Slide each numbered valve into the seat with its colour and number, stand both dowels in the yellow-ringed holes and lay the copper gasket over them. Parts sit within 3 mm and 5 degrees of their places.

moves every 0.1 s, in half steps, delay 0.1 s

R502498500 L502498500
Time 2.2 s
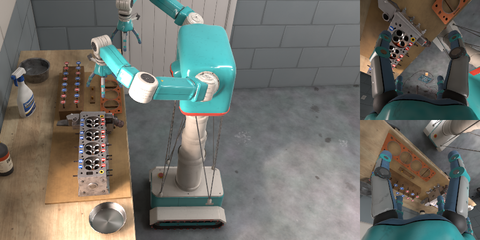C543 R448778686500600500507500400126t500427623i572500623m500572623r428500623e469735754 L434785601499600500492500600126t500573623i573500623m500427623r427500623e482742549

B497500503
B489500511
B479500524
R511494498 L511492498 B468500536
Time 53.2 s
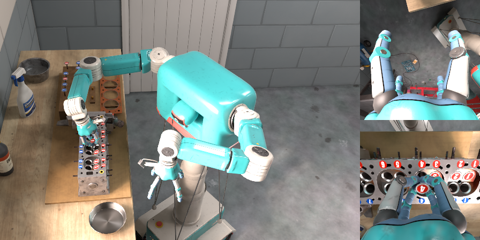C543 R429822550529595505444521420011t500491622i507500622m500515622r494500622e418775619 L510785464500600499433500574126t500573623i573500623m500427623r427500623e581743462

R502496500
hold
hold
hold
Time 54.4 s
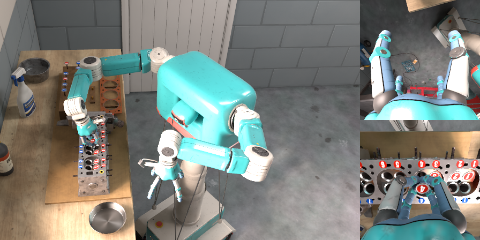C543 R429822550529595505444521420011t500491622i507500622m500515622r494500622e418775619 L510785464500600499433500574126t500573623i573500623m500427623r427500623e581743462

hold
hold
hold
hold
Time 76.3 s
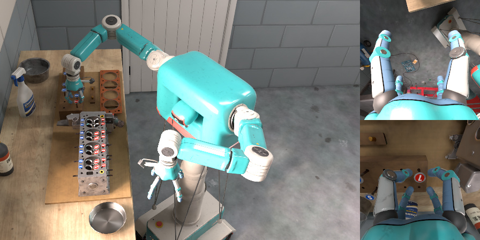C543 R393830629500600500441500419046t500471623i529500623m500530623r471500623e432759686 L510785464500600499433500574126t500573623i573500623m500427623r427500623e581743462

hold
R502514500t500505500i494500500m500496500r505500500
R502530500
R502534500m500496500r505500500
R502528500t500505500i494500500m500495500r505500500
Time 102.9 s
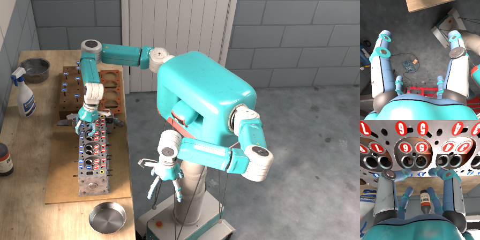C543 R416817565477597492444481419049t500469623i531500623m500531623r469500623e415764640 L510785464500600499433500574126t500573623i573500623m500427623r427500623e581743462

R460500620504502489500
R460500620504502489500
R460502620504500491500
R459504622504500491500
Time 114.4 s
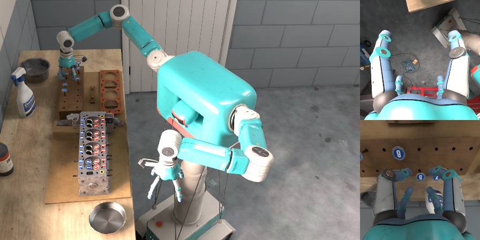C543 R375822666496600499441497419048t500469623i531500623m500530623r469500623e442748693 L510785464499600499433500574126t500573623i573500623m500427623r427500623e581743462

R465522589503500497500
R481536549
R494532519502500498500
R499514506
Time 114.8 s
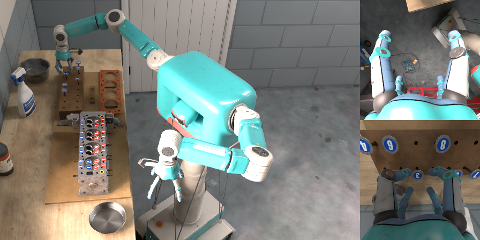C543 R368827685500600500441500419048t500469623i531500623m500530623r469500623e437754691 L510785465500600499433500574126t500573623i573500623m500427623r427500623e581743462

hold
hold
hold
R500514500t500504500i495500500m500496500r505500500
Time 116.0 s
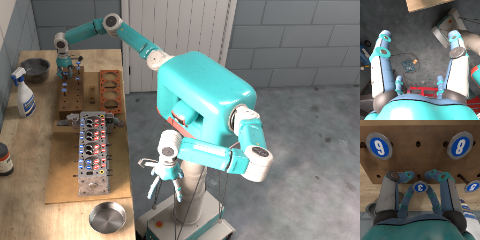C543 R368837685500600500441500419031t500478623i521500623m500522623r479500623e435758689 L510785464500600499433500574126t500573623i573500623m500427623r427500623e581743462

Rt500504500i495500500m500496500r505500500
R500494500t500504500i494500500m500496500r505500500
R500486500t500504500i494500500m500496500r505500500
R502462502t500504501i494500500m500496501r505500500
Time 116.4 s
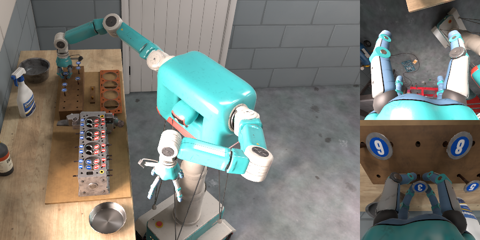C543 R367837685500600500441501419022t500482623i515500624m500518623r485500623e435758689 L510785464500600499433500574126t500573623i573500623m500427623r427500623e581743462

R502436502t500504501i494500500m500495501r505500500
R502410502t500505500i499500499m500495500r501500499
R503394497t500506499m500494499r500500499
R510386484500500502500t500506499m500493499
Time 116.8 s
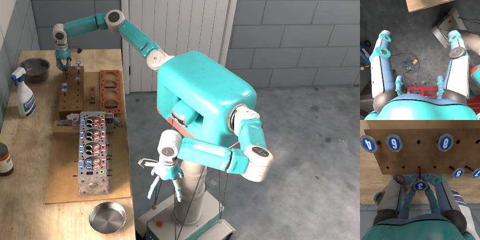C543 R367822685500600501441500419013t500487623i511500624m500513624r488500623e437754691 L510785464500600499433500574126t500573623i573500623m500427623r427500623e581743462

R520390463497500503500t500501499i498500499m500497498r502500499
R536420430497500505500t500506496i489500495m500489494r511500495
R550456402499500506500t500511493i480500489m500482488r519500489
R555480389498500508500t500514491i478500485m500480486r522500486
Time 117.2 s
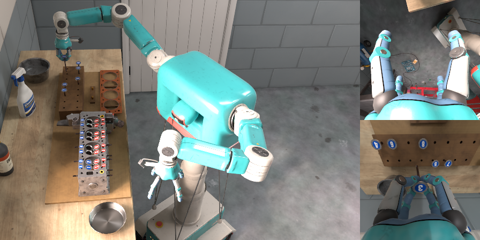C543 R373803674497600499441497419003t500491622i508500621m500508621r491500621e443746693 L510785465500600499433500574126t500573623i573500623m500427623r427500623e580743462

R555492387496500507500i481500487m500482488r519500487
R555496385496498507500
R555494385496498507500t500511493m500483489
R555494385496500507500
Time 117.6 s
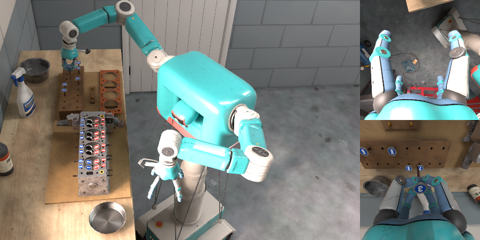C543 R385801649490600498442493419001t500493621i506500621m500507621r492500621e447743695 L510785465500600499433500574126t500573623i573500623m500427623r427500623e580743462

R555494385496500507500
R557494385496500507500
R557494387496500507500
R555494387496500507500e441532449
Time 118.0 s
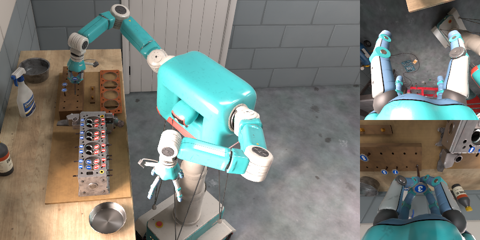C543 R397800623484599496443487419001t500493621i506500621m500507621r492500621e440746691 L510785465500600499433500574126t500573623i573500623m500427623r427500623e580743462

R555494387496500507500e437530431
R555494387496500507500
R555494385496500507500
R555494385496500507500i481499487m500484490r520499487
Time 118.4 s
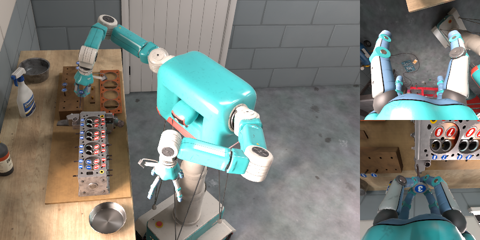C543 R408800598478597493444482419001t500493621i506500621m500507621r492500621e427753676 L510785464500600499433500574126t500573623i573500623m500427623r427500623e581743462

R557494385496500507500
R557494385496500509500
R555494387496500509500
R555494387496500507500t500510494i481499486r520499486e494500368
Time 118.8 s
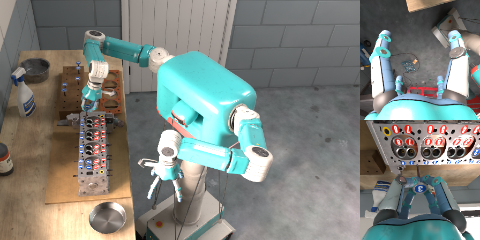C543 R420799573472595491445476420001t500493621i506500621m500507621r492500621e417759650 L510785464500600499433500574126t500573623i573500623m500427623r427500623e581743462

R557496387496498507500e509480371
R555500389496498507500e520476378
R546506399498500508500
R524522436
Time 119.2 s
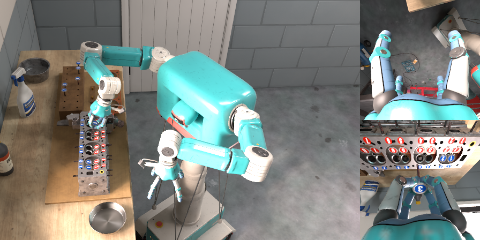C543 R432799548466593489447472420001t500493621i506500621m500507621r492500621e418757621 L510785464500600499433500574126t500573623i573500623m500427623r427500623e581743462

R502534472498500502500i480499486m500485491r520499486
R495524495i480499486r520499485
Ri480499486r520499485
Ri480499485r520499485
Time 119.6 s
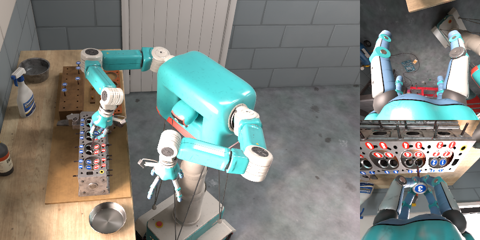C543 R433805542465593489448470420001t500493621i506500621m500507621r492500621e420760612 L509785465500600499433500574126t500573623i573500623m500427623r427500623e581743462

Ri480499485r520499485
R500502502i480499485r520499485
R492518498498498502500i480499485r520499485
R487534495496498501500i480499485r520499485
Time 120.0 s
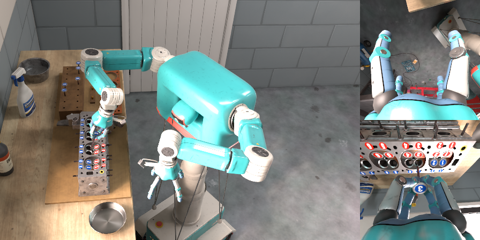C543 R432806541465593488448470420001t500493621i506500621m500507621r492500621e420760612 L510785464500600499433500574126t500573623i573500623m500427623r427500623e581743462

R484546497i480499485r520498485
R484550499498500502500i480498485r521498485
R484550499i480498485r521498485
R486546499i480498485r521498485
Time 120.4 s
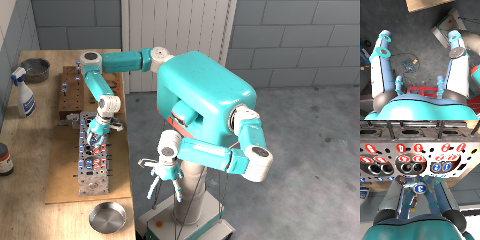C543 R429816540464592486449468420001t500493621i506500621m500507621r492500621e419766614 L510785464500600499433500574126t500573623i573500623m500427623r427500623e581743462

R492528500t500510495i480498485r521498485
Ri479498485r521498485
Ri479498484m499486491r521498484
Rt500510494i479498484r521498484
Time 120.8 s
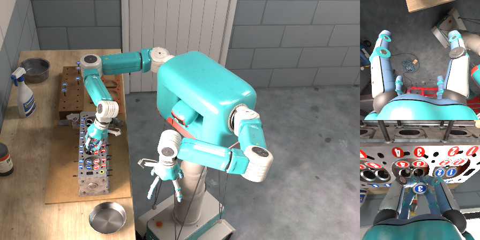C543 R427822540464592486449468420001t500493621i506500621m500507621r492500621e419770614 L510785464500600499433500574126t500573623i573500623m500427623r427500623e581743462

Ri479498485r521498485
Rt500508495i482498487m500488493r518498487
R500498502t500503498i492499495m500495497r508499495
R500502502t500499500i501500500m500501500r499500500
R500504500t500498500i502500500m500502500r498500500
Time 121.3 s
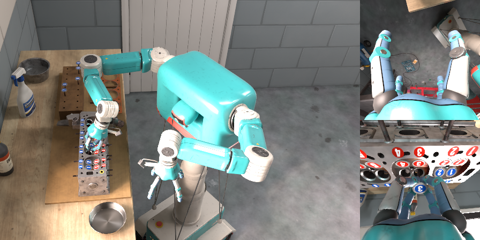C543 R427822540464592486449468420002t500492621i506500621m500508621r492500621e419770614 L510785464500600499433500574126t500573623i573500623m500427623r427500623e581743462

R500502500t500497500i503500500m500503500r497500500
R500500500t500496500i503500500m500504500r497500500
R500500502t500489501i512500501m500512501r489500501
Rt500481501i520500502m500520501r480500502
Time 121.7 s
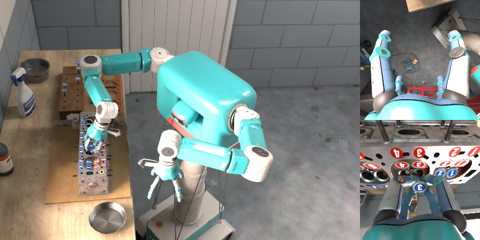C543 R426823540464592486449468420010t500488622i510500621m500511622r488500621e419770614 L510785464500600499433500574126t500573623i573500623m500427623r427500623e581743462

Ri519500502m500518501r483500502
R504478509t500489501r488500501
R506456520500500498500r494500500
R492460558501500496500i503500500e487472552 Le500500500
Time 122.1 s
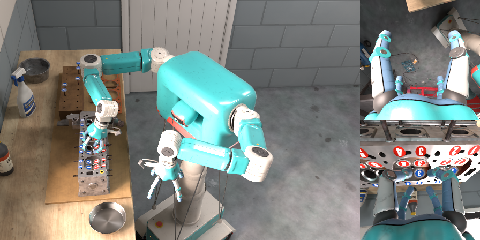C543 R427820541464592486449468420046t500470623i529500623m500529623r471500623e419769615 L510785464500600499433500574126t500573623i573500623m500427623r427500623e581743462

R475480599503500495500t500499500e481480600
R463496623504500493500i501500500e485484626
R460502628504500491500
R461502627502502492500
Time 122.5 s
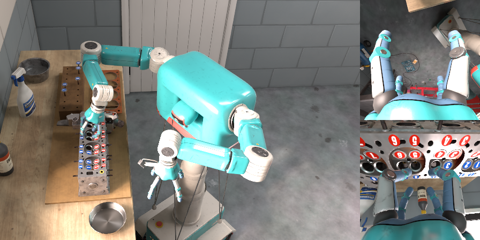C543 R421817563469594488447472420048t500469623i531500623m500531623r469500623e415765634 L510785465500600499433500574126t500573623i573500623m500427623r427500623e580744462

R461502627504502493500
R460502628504500493500
R460504628504500493500
R463504627504500493500
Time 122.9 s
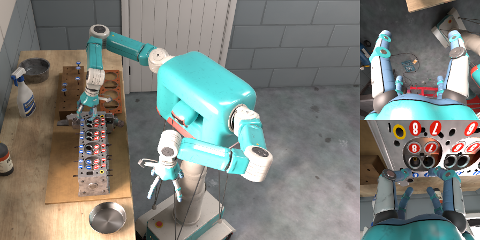C543 R412818590474596490445477419048t500469623i531500623m500531623r469500623e420760664 L510785464500600499433500574126t500573623i573500623m500427623r427500623e580744462

R463502627504500493500
R463502627504502493500
R464502627504502493500
R464502629504500493500
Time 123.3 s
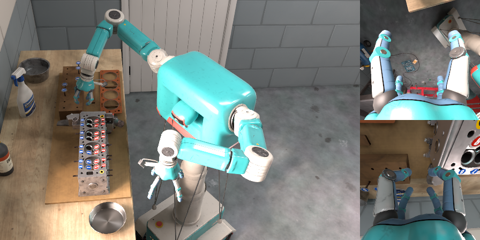C543 R404819618480598492444482419048t500469623i531500623m500531623r469500623e435751687 L510785465500600499433500574126t500573623i573500623m500427623r427500623e580744462

R466504630504500493500
R466504630504500493500
R466504628504500493500
R468502628504500493500e535486518
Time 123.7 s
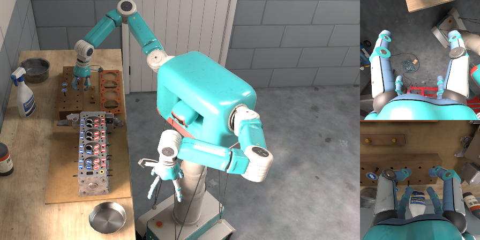C543 R396820647486599495442487419048t500469623i531500623m500531623r469500623e450742697 L510785465500600499433500574126t500573623i573500623m500427623r427500623e580744462

R468504630504500493500
R468504630504500493500
R468504628504500491500
R469504626504500493500
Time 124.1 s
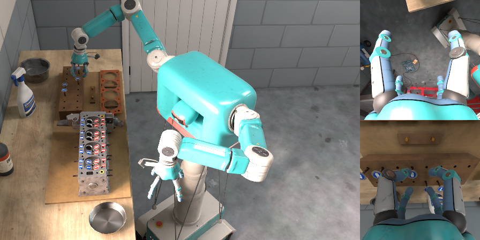C543 R389822675492600497441493419048t500469623i531500623m500531623r469500623e456740700 L510785465499600499433500574126t500573623i573500623m500427623r427500623e581743462

R466504628504500493500
R468508628504500493500
R470512622504500493500
R479524588
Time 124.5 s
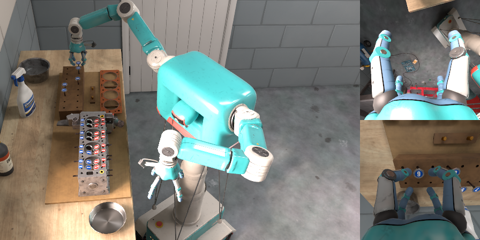C543 R382823703499600499440498420048t500469623i531500623m500531623r469500623e451743699 L510785465499600499433500574126t500573623i573500623m500427623r427500623e581743462

R489538543
R497528516502500500500
R499510504
hold
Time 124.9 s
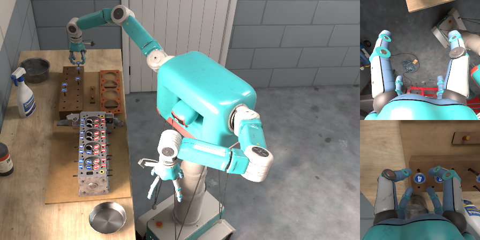C543 R380830712500600500441500420048t500469623i531500623m500531623r469500623e445749696 L510785464500600499433500574126t500573623i573500623m500427623r427500623e581743462

hold
R500512502t500503500i497500500m500498500r502500500
R498528502t500505500i495500500m500496500r504500500
R498532502t500505500i495500500r504500500
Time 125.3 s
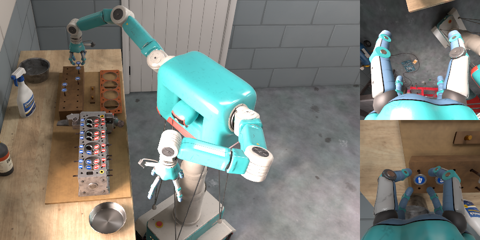C543 R380832712500600500441500420046t500470623i530500623m500530623r470500623e445749696 L510785464499600499433500574126t500573623i573500623m500427623r427500623e581743462

R500524500t500505500i495500500m500496500r504500500
R502514500t500505500i495500500m500496500r504500500
Rt500505500i495500500m500496500r504500500
Rt500505500i495500500m500496500r504500500
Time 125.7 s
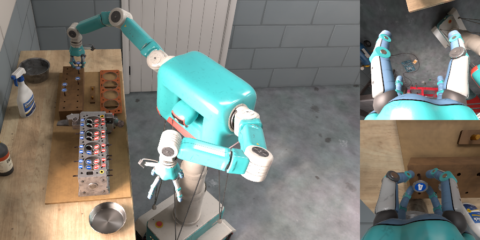C543 R380837712500600500441500420035t500477623i524500623m500525623r474500623e442751695 L510785464500600499433500574126t500573623i573500623m500427623r427500623e581743462

Rt500505500i495500500m500496500r504500500
R502498500t500505500i495500500m500496500r504500500
Rt500505500i495500500m500496500r504500500
R502496500t500505500i495500500m500496500r505500500
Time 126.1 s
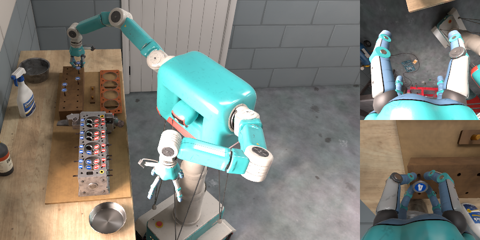C543 R380837712500600500441500420025t500483623i519500623m500521623r479500623e442751695 L510785464500600499433500574126t500573623i573500623m500427623r427500623e580743462

R500488500t500505500i494500500m500496500r505500500
R500462500t500505500i494500500m500496500r505500500
R502436502t500505500i494500500m500496500r505500500
R502410502t500500499i494500499m500501500r505500500
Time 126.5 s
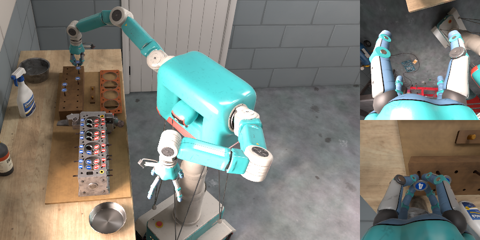C543 R380832712500600500441500420016t500488624i513500624m500518623r484500623e444750695 L510785465500600499433500574126t500573623i573500623m500427623r427500623e580743462

R502394498i494500499m500501500r505500500
R506386483t500498500i494500500r505500500
R513390460500498502500t500499500i499500500m500499500r502500500
R520424425499498504500t500507497i491500494m500490496r509500495e543476517
